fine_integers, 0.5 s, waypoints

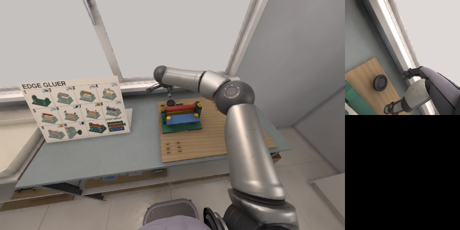R 658 -78 912, -3 -29 -96, 100 -6 -2, 70, tips 13 -2 104, 20 80 106, 5 80 105, -8 34 55. Base. Head -8 49. Camera 129 -12 1330, 65 -10 -75, -15 -99 0
65814,-7795,91153,21303,20169,-3299,7002,1260,-230,10438,2016,8015,10566,519,8050,10548,-848,3391,5517,0,0,0,-1479,8487

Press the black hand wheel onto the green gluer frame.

68436,-8262,85865,20514,20171,-3707,6984,1244,-201,10432,1984,7951,10559,515,8050,10546,-846,3390,5527,0,-4,-1,-1478,8484
